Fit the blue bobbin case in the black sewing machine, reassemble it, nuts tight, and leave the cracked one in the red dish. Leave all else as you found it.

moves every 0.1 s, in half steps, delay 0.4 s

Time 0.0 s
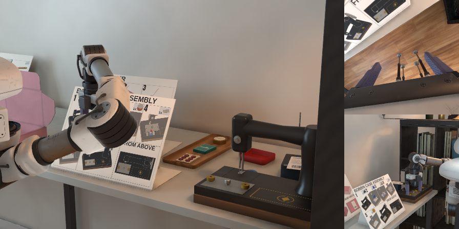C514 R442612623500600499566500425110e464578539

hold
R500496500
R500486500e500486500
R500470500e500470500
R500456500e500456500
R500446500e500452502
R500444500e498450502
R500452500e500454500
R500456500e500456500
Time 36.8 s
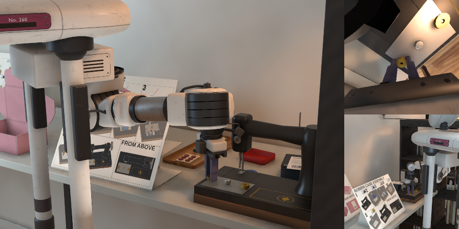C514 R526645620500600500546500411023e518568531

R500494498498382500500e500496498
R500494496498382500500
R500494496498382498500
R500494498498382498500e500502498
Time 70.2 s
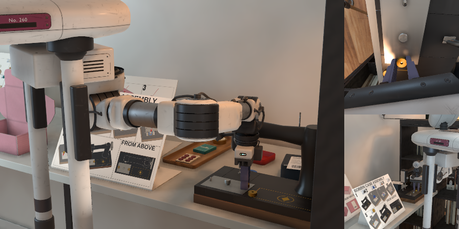C514 R550646605500600500525500597023e511573524

hold
R500496500
R500500502500526500500e500492500
R500502502500570500500
R500502500500604500500e502490504
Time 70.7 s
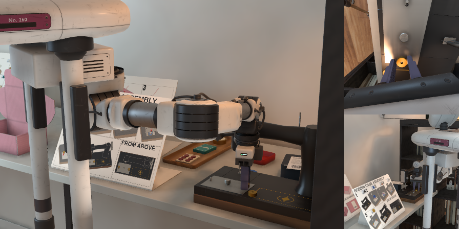C514 R550645605500600500525500597033e511573524

R500502500500616500500
R500502500500618500500e502492504
R500502500500618500500
R500502500500620500500e502490504
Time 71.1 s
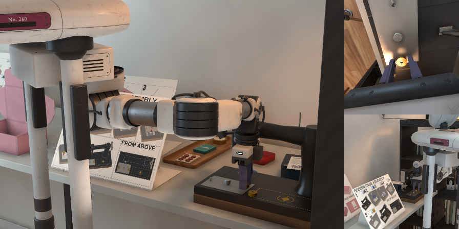C514 R550645605500600500553500585032e511571524

R500502500502620500500
R500500500502618500500e498490500
R500500500500618500500
R500500500500618500500e502488504
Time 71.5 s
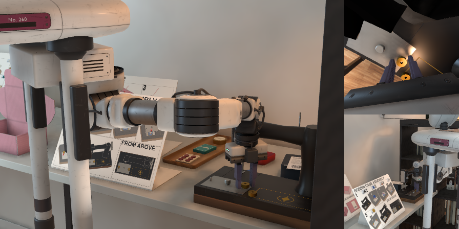C514 R550645605500600500598500518032e512570525

R500500500500618500500
R500498500502618500500e498488502
R500500500502618500500
R500500500500618500500e500488502
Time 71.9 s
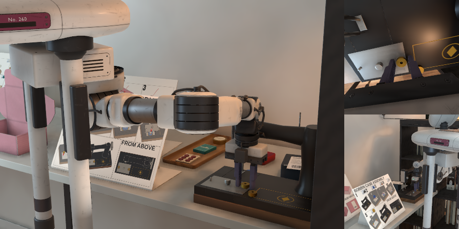C514 R550646605500600500580500440032e512568525

R500500500500618500500
R500500500500594500468e500488502
R500500500502550500500
hold
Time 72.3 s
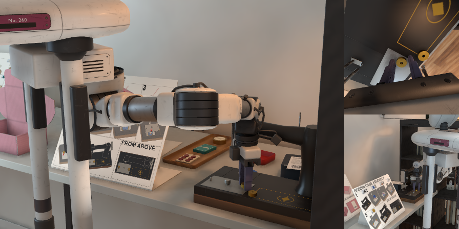C514 R550646605500600500510500400032e511567525

R500500500500502500500
hold
hold
R500500500500474500500
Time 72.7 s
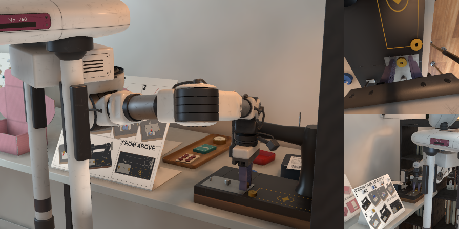C514 R550646605500600500458500409031e511565526

R500498500500430500500e500502500
R500498500498396500500
R500498500498384500500
R500496500498382500500e502510500
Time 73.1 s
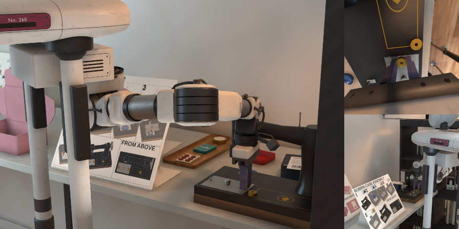C514 R550646605500600500458500409024e511565526

R500496498498382500500
R500494498498382500500e498504496
R500494498498382500500
R500494498498382500500e502502502
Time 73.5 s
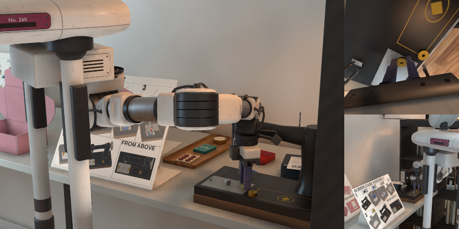C514 R550646605500600500527500404024e511567525

R500496498498382500500
R500496498498380498500e500502500
R500496498500380498500
R500496498500382500500e498500498
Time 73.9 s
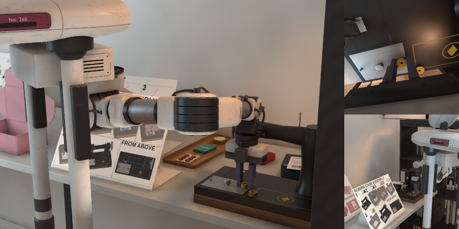C514 R550645605500600500589500455024e511569525

R500496498498382498500
R500496498498382498500e500502500
R500496498500382500500
R500496498500406500500e500502500
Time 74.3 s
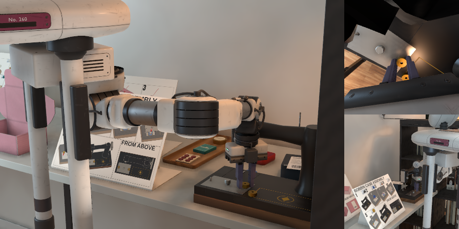C514 R550645605500600501593500536024e511571524

R500496498500450500500
hold
hold
hold
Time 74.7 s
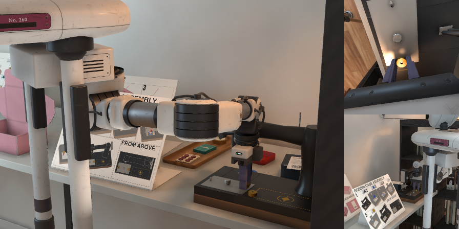C514 R550645605499600500532500595024e511573524

R502496498500500498510
R502496498500500498508
hold
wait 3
R498502502500526500500
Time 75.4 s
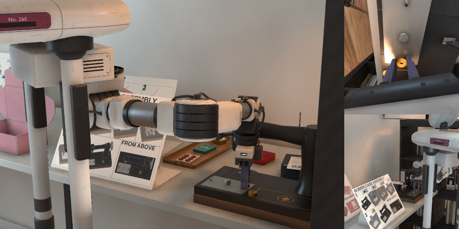C514 R550645605500600500525500597024e511572524

R498502502500570500500e500494500
R500502500500604500500
R500502500500616502500e500492500
R500502500500618502500
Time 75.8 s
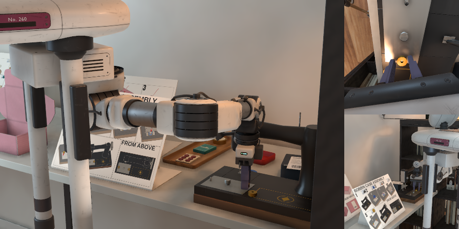C514 R550645605500600500525500597032e511572524

R500502500500618500500e502490504
R500500500500618500500
R500500500500618500500e502490504
R500500500502620500500
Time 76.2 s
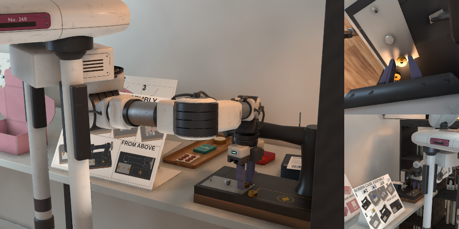C514 R550645605500600500576500564032e511571524

R500500500500620500500e500490502
R500500500500618500500
R500500500500618500500e500488502
R500500500502618500500
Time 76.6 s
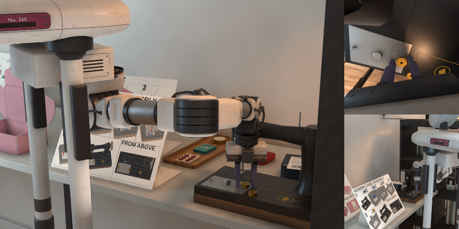C514 R550645605500600500599500487032e512570525

R500500500500618500500e500486502
R500500500500618500500
R500500500500618500500e502486506
R500500500502594500468
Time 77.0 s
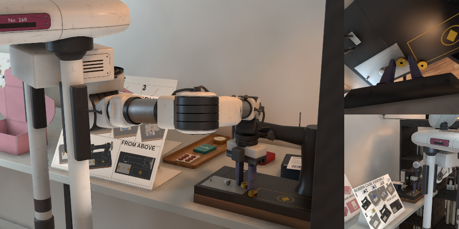C514 R550646605500600500557500418032e512568525

R500498500500550500500
hold
R500500500
hold
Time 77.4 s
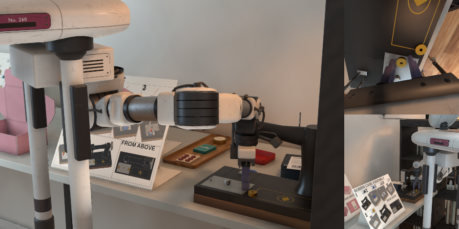C514 R550646605500600500478500402032e512566526

hold
R500500500500476500500
R500498500500432500500e498506496
R500498500500396500500e498506496
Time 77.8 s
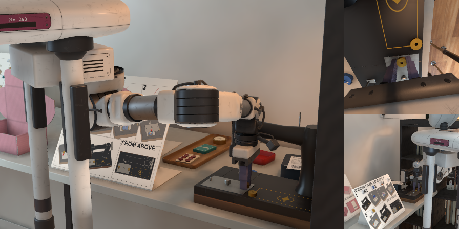C514 R550646605500600500457500410023e512565526

R500496500500382500500
R500496500500382500500e498506496
R500494498500382500500
R500494498500382500500e498504498
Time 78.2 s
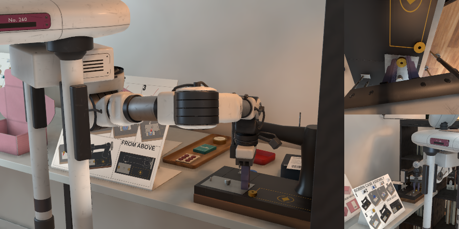C514 R550645605500600500486500401023e512566526

R500494498500382500500
R500494498500380500500e500502500
R500494498498380498500
R500494498498382498500
